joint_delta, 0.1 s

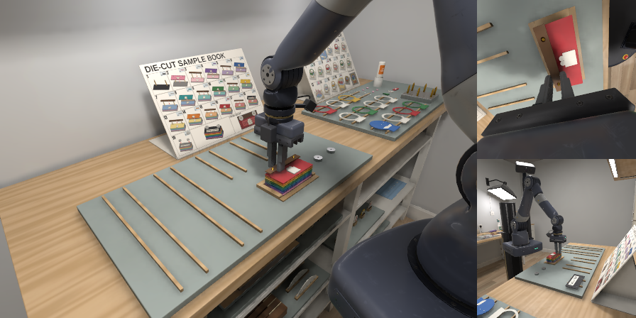R joints -14 37 99 0 43 84, 454 102 72, 0 0 -100, -93 -36 0, 17. Torso joints 499. Base. Camera -64 402 428, 81 -31 -50, -37 -93 -2

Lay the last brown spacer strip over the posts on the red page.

R500505500500495500510 B500500500
